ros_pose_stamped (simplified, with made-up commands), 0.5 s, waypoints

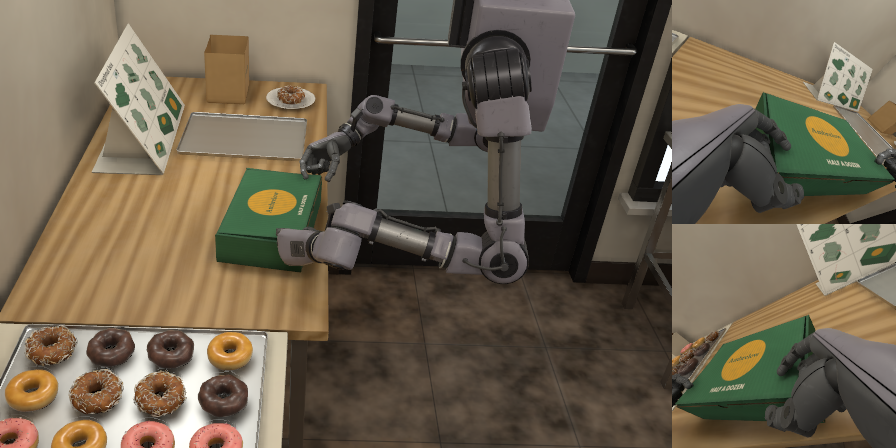R 393 -120 934, 2 87 -49, 98 -10 -15, 25, tips 15 19 124, 23 74 125, 5 44 67, -12 41 59, -27 39 54. L 398 137 934, -2 -87 -49, -99 -5 14, 28, tips 15 -17 124, 23 -77 126, 5 -43 74, -11 -40 65, -27 -38 59. Base. Camera 219 1504 1922, 6 -82 -57, -99 -11 5
right_pose: {position: {x: 0.3933, y: -0.1200, z: 0.9338}, orientation: {x: -0.664, y: -0.549, z: -0.331, w: 0.384}}
right_gripper: {position: 0.0249}
right_thumb: {thumb_x: 0.0154, thumb_y: 0.0190, thumb_z: 0.1236}
right_index: {index_x: 0.0229, index_y: 0.0736, index_z: 0.1247}
right_middle: {middle_x: 0.0050, middle_y: 0.0442, middle_z: 0.0670}
right_ring: {ring_x: -0.0116, ring_y: 0.0413, ring_z: 0.0594}
right_little: {little_x: -0.0274, little_y: 0.0387, little_z: 0.0539}
left_pose: {position: {x: 0.3978, y: 0.1371, z: 0.9344}, orientation: {x: 0.651, y: -0.566, z: 0.321, w: 0.391}}
left_gripper: {position: 0.0284}
left_thumb: {thumb_x: 0.0151, thumb_y: -0.0165, thumb_z: 0.1245}
left_index: {index_x: 0.0231, index_y: -0.0765, index_z: 0.1258}
left_middle: {middle_x: 0.0050, middle_y: -0.0433, middle_z: 0.0737}
left_ring: {ring_x: -0.0113, ring_y: -0.0403, ring_z: 0.0651}
left_little: {little_x: -0.0271, little_y: -0.0377, little_z: 0.0589}
base: {forward: 0.0000, left: 0.0000, turn_left: 0.000}

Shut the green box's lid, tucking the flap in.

right_pose: {position: {x: 0.3896, y: -0.1205, z: 0.9291}, orientation: {x: -0.697, y: -0.510, z: -0.260, w: 0.431}}
right_gripper: {position: 0.0291}
right_thumb: {thumb_x: 0.0154, thumb_y: 0.0154, thumb_z: 0.1242}
right_index: {index_x: 0.0229, index_y: 0.0768, index_z: 0.1252}
right_middle: {middle_x: 0.0050, middle_y: 0.0432, middle_z: 0.0710}
right_ring: {ring_x: -0.0116, ring_y: 0.0404, ring_z: 0.0644}
right_little: {little_x: -0.0274, little_y: 0.0377, little_z: 0.0579}
left_pose: {position: {x: 0.3939, y: 0.1374, z: 0.9296}, orientation: {x: 0.685, y: -0.528, z: 0.249, w: 0.436}}
left_gripper: {position: 0.0317}
left_thumb: {thumb_x: 0.0151, thumb_y: -0.0145, thumb_z: 0.1244}
left_index: {index_x: 0.0231, index_y: -0.0785, index_z: 0.1258}
left_middle: {middle_x: 0.0050, middle_y: -0.0433, middle_z: 0.0731}
left_ring: {ring_x: -0.0114, ring_y: -0.0403, ring_z: 0.0651}
left_little: {little_x: -0.0272, little_y: -0.0371, little_z: 0.0583}
base: {forward: -0.0003, left: 0.0005, turn_left: 0.000}
